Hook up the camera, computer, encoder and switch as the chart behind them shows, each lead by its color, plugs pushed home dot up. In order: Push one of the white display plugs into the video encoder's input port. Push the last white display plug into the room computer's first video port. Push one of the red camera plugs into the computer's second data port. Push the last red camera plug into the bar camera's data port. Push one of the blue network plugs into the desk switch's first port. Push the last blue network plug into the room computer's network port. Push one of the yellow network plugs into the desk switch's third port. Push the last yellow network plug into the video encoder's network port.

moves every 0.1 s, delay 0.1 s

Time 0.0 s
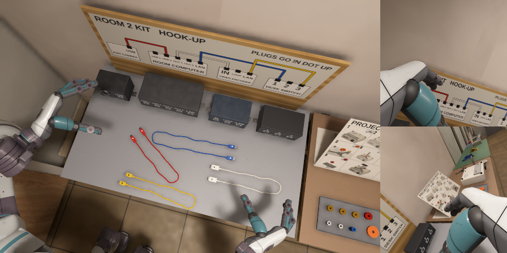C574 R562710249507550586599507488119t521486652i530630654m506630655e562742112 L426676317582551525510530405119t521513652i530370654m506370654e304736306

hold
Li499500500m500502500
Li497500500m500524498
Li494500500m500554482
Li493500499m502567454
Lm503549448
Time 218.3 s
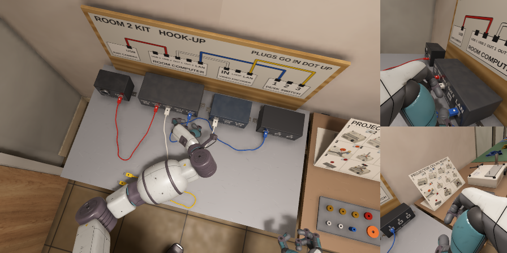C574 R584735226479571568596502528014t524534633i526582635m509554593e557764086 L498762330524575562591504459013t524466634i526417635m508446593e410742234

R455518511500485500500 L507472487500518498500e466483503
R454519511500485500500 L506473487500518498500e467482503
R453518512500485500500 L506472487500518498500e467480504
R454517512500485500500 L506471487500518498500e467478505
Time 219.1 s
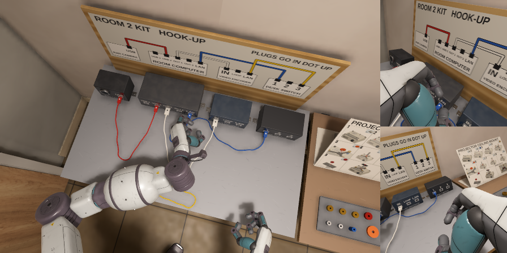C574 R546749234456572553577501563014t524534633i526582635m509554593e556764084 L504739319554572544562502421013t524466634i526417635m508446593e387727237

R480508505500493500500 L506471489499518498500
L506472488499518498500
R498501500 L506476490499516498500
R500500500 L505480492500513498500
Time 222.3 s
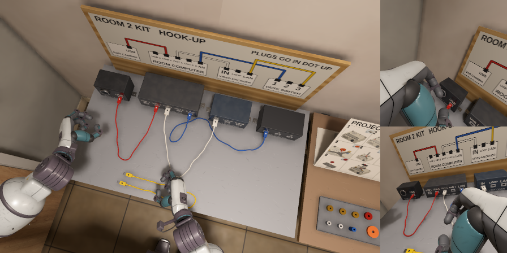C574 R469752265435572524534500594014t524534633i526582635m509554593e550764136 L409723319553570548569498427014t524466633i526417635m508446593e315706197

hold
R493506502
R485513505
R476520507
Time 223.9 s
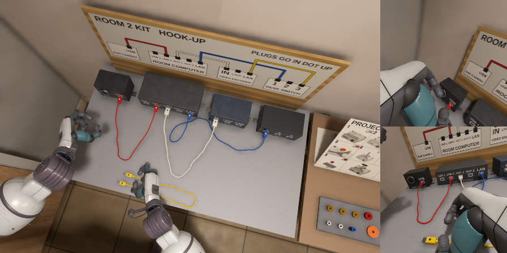C574 R441775273435572524535500594014t524534633i526582635m509554593e537767145 L409723319552570548569498428014t524466633i526417635m508446593e315706197

R489511505t500502499i500498499m500500499
R484516507500498501500t500501500i500499500m499500500
R481519508500498501500
R483520507m500500501
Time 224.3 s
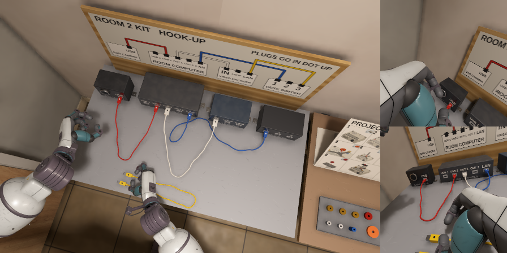C574 R435782276434572523533500595012t524535633i526581635m508554593e533767148 L409723319552570548569498428014t524466633i526417635m508446593e315706197

R486519505500499500500
R491517503
R495515502e498500501
R497512501
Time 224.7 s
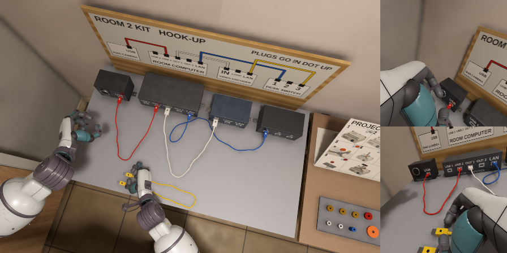C574 R431788277434572522532500595012t524535633i526581635m509554593e529767148 L409723319552570548569498428014t524466633i526417635m508446593e315706197

R498508501
R499506500
hold
Rt499503500i501497500
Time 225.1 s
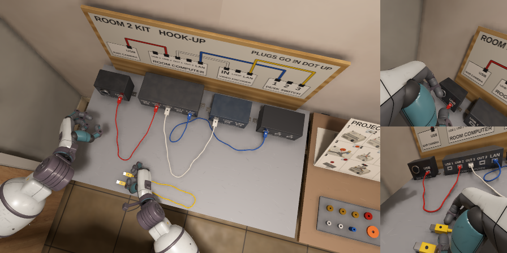C574 R430790277434572522532500595012t525535633i526581635m509554593e529767149 L409723319552570548569498428014t524466633i526417635m508446593e315706197

Rt499504500i501495500
hold
Ri500495500
Rt498498500i500495500
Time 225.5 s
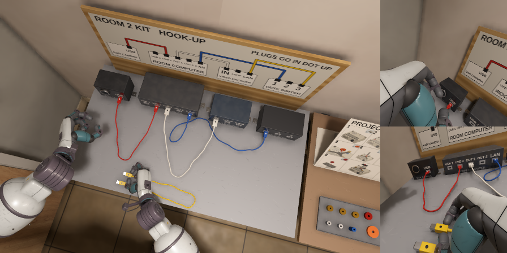C574 R430790277434572521532501595008t526537633i527577635m509554593e529767149 L409723319552570548569498428014t524466633i526417635m508446593e315706197

Ri500495500
Rt498501500i500498499
Rt499510497i501492496m500500498
Rt500519493i503485491m500500496
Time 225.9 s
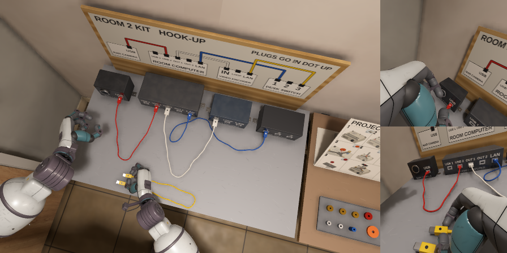C574 R430790277434572522532501595006t526537633i527572635m509554592e529767149 L409723319552570548569498428014t524466633i526417635m508446593e315706197

Rt501525488i504479487
Rm500500496
Rt501524488i504479487m500500496
Rt501524488m500500496
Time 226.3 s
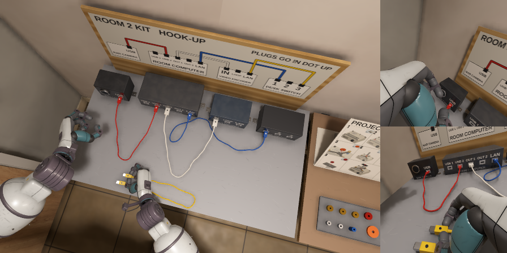C574 R430791277434572522532501595002t526540633i528571635m509554587e529767149 L409723319552570548569498428014t524466633i526417635m508446593e315706197

Ri503478487m500500496
Rt501525487i503478486m500500496
hold
Ri504477485m500500496
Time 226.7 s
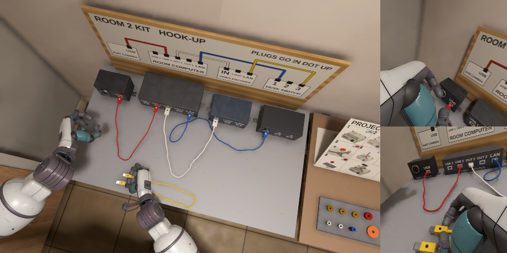C574 R430790277434572522532501595002t526540633i528571635m509554582e529767149 L409723319552570548569498428014t524466633i526417635m508446593e315706197

hold
hold
Rt502526487m500501498
R500503500
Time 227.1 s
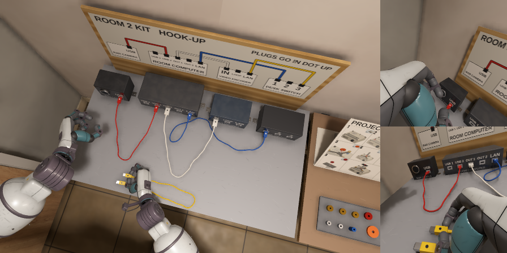C574 R430790277434572522532501595002t526540633i527571636m509554580e529767149 L409723319552570548569498428014t524466633i526417635m508446593e315706197

R500498500
R501491501
R504482505501502500500
R509475510501505499500t502524487i505477485
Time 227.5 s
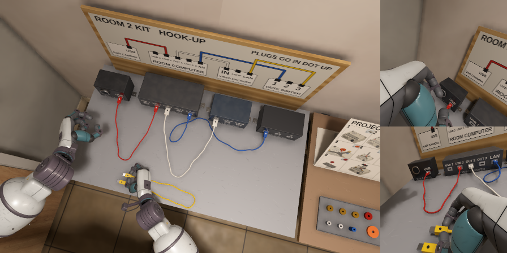C574 R431788278434572522532500595002t525541634i527571636m509555578e529767149 L409723319552570548569498428014t524466633i526417635m508446593e315706197

R516473518500510499500t502520490i504480488m500501499e485500505
R522474525499515499500t501517492i503484491m500501498e490499515
R526474530499517499500t501514493i503486492e497497524
R530476532500518498500t501517492i503484491m501500500e504495531
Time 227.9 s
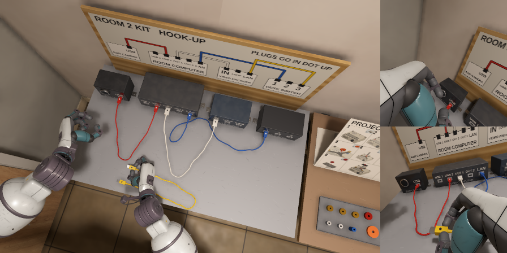C574 R438777286439573532547500588003t525541634i527571636m509556577e525767152 L409723319552570548569498428014t524466633i526417635m508446593e315706197

R534479531500519498500t502519491i504482489m500500501e510494533
R538483527499519498500t502521489i504480487e510494529
R541487522499519499500t503523488i505478486m500500501e513493526
R544489520499519499500t503526486i505476484e514493522
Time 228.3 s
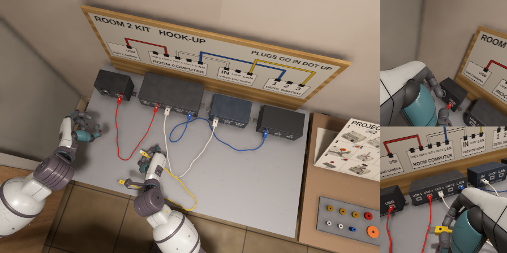C574 R453768299451574546569500573003t525541634i527571636m509556577e528765164 L409723320552570548569498428014t524466633i526417635m508446593e315706197

R547492519499519498500e506495516
R547492519499519498500e507494518
R546493517499519499500e512492522
R547493517499520499500e507493520
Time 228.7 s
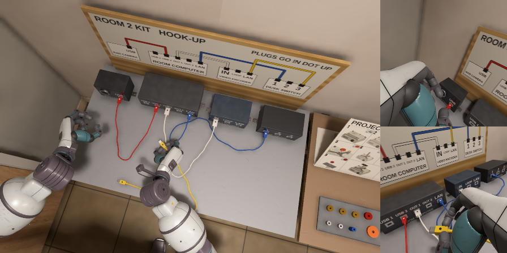C574 R476764309468575558588500548003t525541634i528571637m509556578e534761175 L409723319552570548569498428014t524466633i526417635m508446593e315706197

R549495513498519499500e499496513
R549495509498519499500e496497508
R550497504498519498500e498498505
R550499501499519498500e499499504
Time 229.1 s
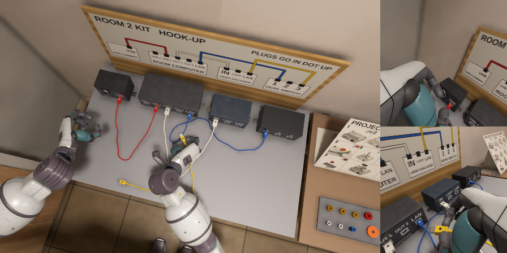C574 R497762313486577562597500522003t525541634i528571637m509556578e534760179 L409723319552570548569498427014t524466633i526417635m508446593e315706197

R550501499498519499500e500499504
R551500499498519500500e500498506
R551498500499519499500e500496508
R551501500498519499500e501496510
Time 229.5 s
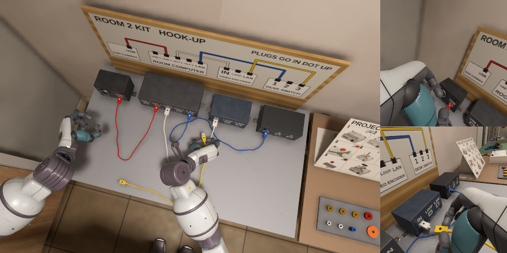C574 R517762313501578562600500499003t525541634i528571637m509556578e534760180 L409723319552570548569498427014t524466633i526417635m508446593e315706197

R551500500498519500500e502496511
R552501500498517500500e505495510
R553502498499513499500e512496504
R556503496499509499500t503524487i505477485e520497498
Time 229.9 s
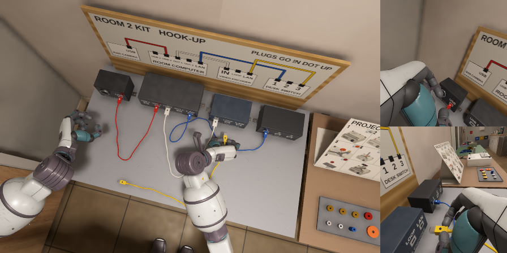C574 R539762313516580558597500474003t525541634i528571637m509556578e536758184 L409723320552570548569498428014t524466633i526417635m508446593e315706197

R557506494t503521488i504479486e526499491
R558506494t502518491i503482489m500500499e530498487
R558507493t502514493i503486492e531498484
R557507493e522499484
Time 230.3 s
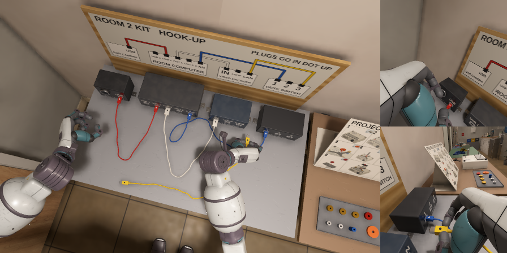C574 R564765310519580557595499469003t525541634i529571637m509556578e546757181 L409723319553570548569498427014t524466633i526417635m508446593e315706197

R555510493t501516492i501484490
R553511494t502519491i503482489m500500501
R553515494t502521489i503479487
R551518495t503523488i504477486e523496488
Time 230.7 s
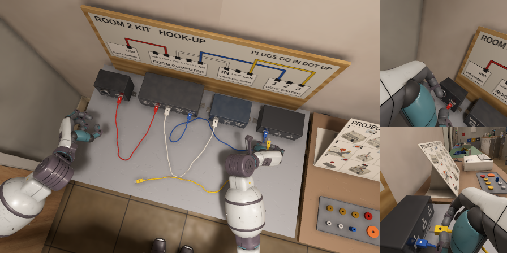C574 R587769308519580557595499469003t525541634i527571636m509556577e555756174 L409723319553570548569498427014t524466633i526417635m508446593e315706197

R547519497t504526486i506476484e522494491
R542518500e518494495
R533517505e512494502
R524517510
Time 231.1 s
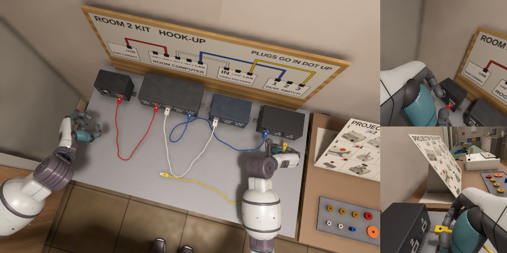C574 R608778308519580557595500468003t525541634i527571637m509556578e565753171 L409723319552570548569498427014t524466633i526417635m508446593e315706197

R514513512
R508509511
R504506505
Rt503522488i505478486
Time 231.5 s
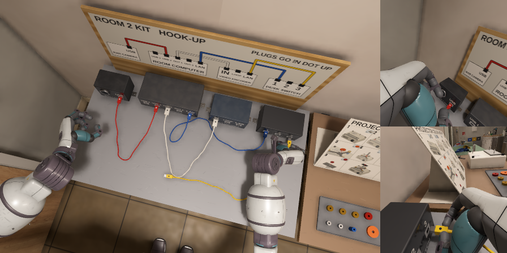C574 R612782312519580557595500468003t525541634i527571637m509556578e566752174 L409723320552570548569498428014t524466633i526417635m508446593e315706197

Rt502518491i504482489m500500498
Rt502514493i503485492
R499500501499500500500t502513494i503487493m500500499
R499501502498501501500m500500501
